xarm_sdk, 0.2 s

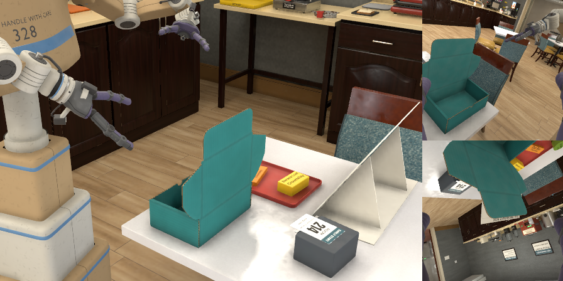R 456 -201 359, 60 55 -58, -45 83 33, 126, tips 0 -74 146, 0 74 147. L 380 328 416, 34 -94 -7, -88 -34 33, 126, tips 0 75 146, 0 -74 147. Base. Camera 994 -1166 816, -30 86 -42, 94 34 2
right.set_servo_cartesian([455.7, -201.2, 358.6, 150.1, 48.1, -174.8])
right.set_gripper_position(850)
right.move_thumb(0.0, -74.4, 146.1)
right.move_index(0.0, 73.6, 146.7)
left.set_servo_cartesian([379.7, 328.2, 415.8, 101.7, -70.1, 8.8])
left.set_gripper_position(850)
left.move_thumb(0.0, 74.6, 146.0)
left.move_index(0.0, -74.1, 146.5)
base.move(0.0, 0.0, 0.0)

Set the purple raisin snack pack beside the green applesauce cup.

right.set_servo_cartesian([451.4, -216.2, 327.5, 135.7, 28.8, -200.8])
left.set_servo_cartesian([379.7, 328.3, 415.7, 101.8, -70.2, 8.8])
